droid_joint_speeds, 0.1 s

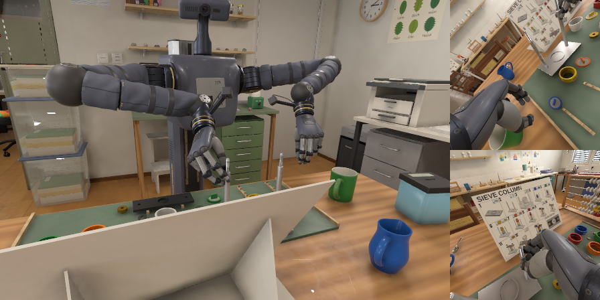R joints 92 51 -105 134 30 -94 162, 521 -192 169, 58 32 -75, 48 -88 0, 4, tips 9 37 123, 20 56 126, 1 56 126, -10 42 57, -22 41 51. L joints 108 52 -116 127 60 -49 58, 470 128 142, 0 -1 -100, -86 51 0, 27, tips 15 -26 124, 23 -68 125, 7 -68 125, -10 -40 66, -21 -39 60. Torso joints 592. Base. Camera 977 -500 411, -79 53 -31, 55 84 2

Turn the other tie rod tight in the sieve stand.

[0.00, -0.03, 0.01, -0.01, 0.01, -0.02, 0.00, 1.00, 0.000, 0.000, 0.000, 0.000, 0.000, 0.000, 0.000, 0.000, 0.000, 0.000, 0.000, 0.000, 0.000, 0.000, 0.000, 0.00, 0.03, -0.01, -0.01, 0.01, 0.03, -0.03, 0.72, 0.000, 0.000, 0.000, 0.000, 0.000, 0.000, 0.000, 0.000, 0.000, 0.000, 0.000, 0.000, 0.000, 0.000, 0.000, 0.000, 0.000, 0.000, 0.00]
